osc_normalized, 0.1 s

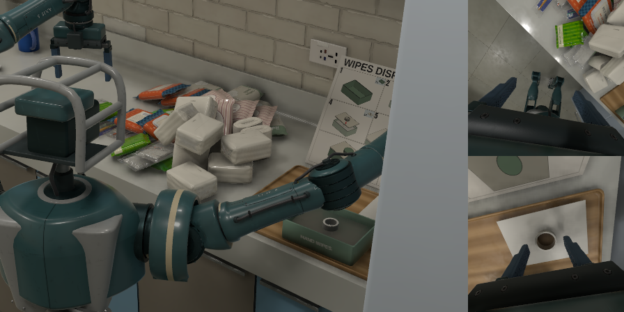R 344 -685 53, 0 0 -100, -48 -88 0, 66. L 439 87 283, 0 0 -100, 0 -100 0, 110. Base. Camera -1127 -458 943, 87 10 -47, 13 -99 2

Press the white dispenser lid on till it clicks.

[0.000, 0.000, -0.037, -0.007, 0.001, 0.000, -0.21, 0.000, 0.000, 0.000, 0.000, 0.000, 0.000, -1.00, 0.000, 0.000, 0.000]
